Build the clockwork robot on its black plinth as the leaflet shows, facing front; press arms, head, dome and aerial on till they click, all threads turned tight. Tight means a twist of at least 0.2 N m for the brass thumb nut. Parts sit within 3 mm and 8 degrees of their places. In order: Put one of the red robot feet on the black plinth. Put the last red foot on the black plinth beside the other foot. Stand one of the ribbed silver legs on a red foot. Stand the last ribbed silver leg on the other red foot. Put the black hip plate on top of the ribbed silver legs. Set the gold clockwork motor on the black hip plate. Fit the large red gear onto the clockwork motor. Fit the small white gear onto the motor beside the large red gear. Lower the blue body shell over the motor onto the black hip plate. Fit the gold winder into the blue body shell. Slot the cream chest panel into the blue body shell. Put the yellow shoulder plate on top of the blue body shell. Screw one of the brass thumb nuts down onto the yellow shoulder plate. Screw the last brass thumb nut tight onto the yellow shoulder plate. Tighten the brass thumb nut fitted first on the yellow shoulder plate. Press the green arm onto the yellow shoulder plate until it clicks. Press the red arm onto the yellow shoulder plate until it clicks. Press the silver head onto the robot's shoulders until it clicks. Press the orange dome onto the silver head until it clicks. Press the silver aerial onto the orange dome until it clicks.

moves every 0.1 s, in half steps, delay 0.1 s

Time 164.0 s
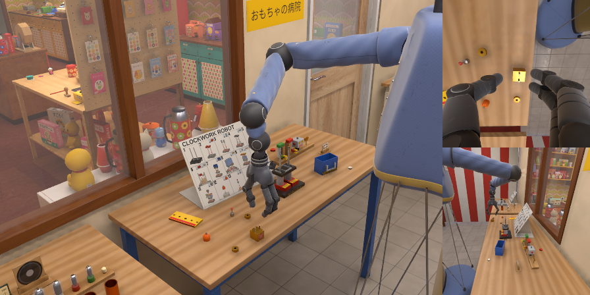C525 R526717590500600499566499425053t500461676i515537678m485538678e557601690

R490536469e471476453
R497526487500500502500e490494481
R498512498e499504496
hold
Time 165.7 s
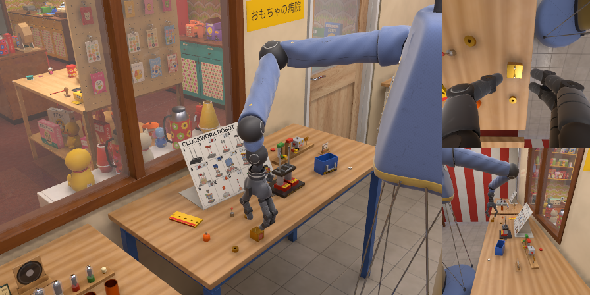C525 R523724584500600500566500425053t500461676i515537678m485538678e549597678

R499548506500502500500
R500548502
R500538500
R502524498
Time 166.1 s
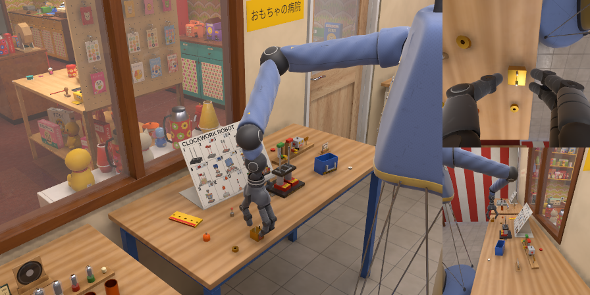C525 R523734586500600500566500424053t500461676i515537678m485538678e550604678

R502514498
hold
R500500498
hold
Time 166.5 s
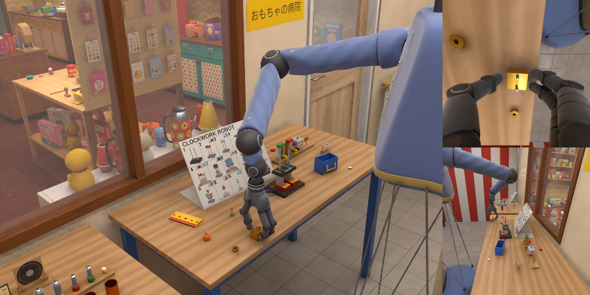C525 R523737586500600500566500425053t500461676i515537678m485538678e550605678

hold
hold
Rt500504500i500495500m500495500
hold
Rt500504500m500495500
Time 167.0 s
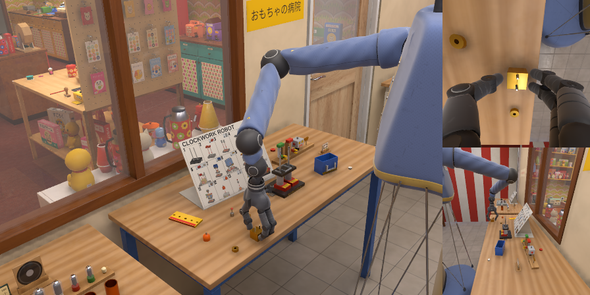C525 R523736586500600500566500425049t500463676i515535678m485535678e550605678

Rt500504500i500495500m500495500
Rt500504500m500495500
Rt500504500i500496500m500495500
Rt500504500i500496500m500495500
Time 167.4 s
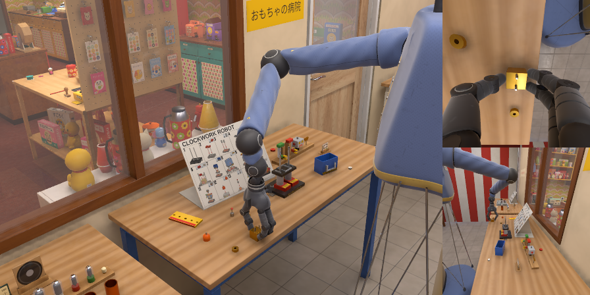C525 R523736586500600500566500425039t500468676i515530678m485530678e550605678

Rt500499500i500495500m500501500
Rt500504499i500497499m500497499
Rt500510497i500494498m500493498
Rt500515496i500492497m500489497
Rt500513496i500491497
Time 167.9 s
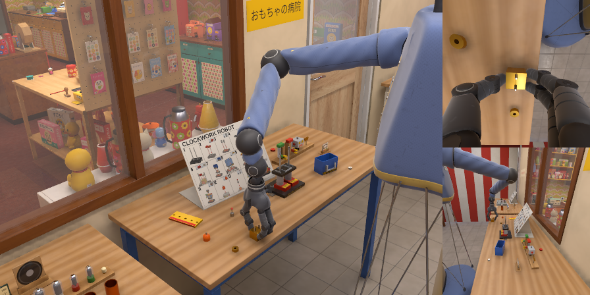C525 R523736586500600500566500425035t500471676i515528678m485528678e550605678

Rt500513496i500490497m500489497
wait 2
R500478498
R504452501e496462507
R517434518e504444528
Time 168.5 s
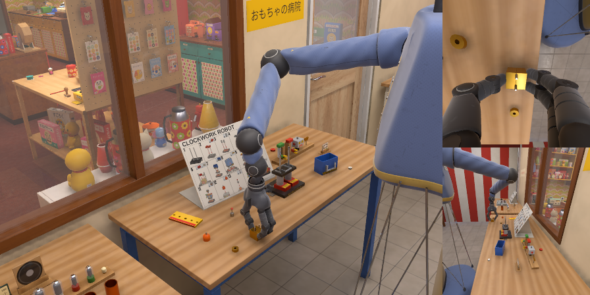C525 R523733586500600500566500424035t500471676i515528678m485528678e550601679

R532426540e520444551
R548428562500498500500e536450571
R559434578e549448586
R566442584500498498500e557452588
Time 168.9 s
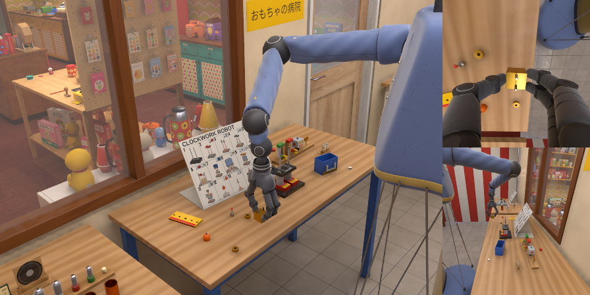C525 R531717596499600500566501425035t500471676i515528678m485528678e557589694

R567444586500498498500e564450590
R567444588500496498500e571448587
R565444588e577452586
R560444591500498498500e586450584
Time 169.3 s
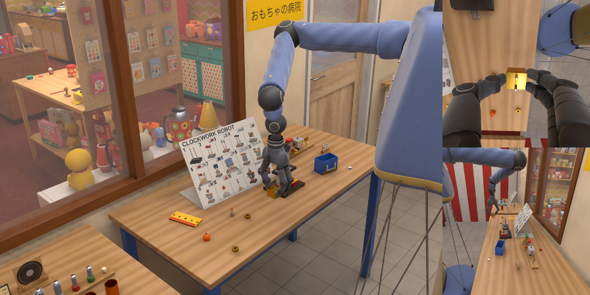C525 R546704615499600499568500426035t500471676i515528678m485528678e573578714

R557446596
R550446599502498498500
R541448603503496497500
R528450606e614454570
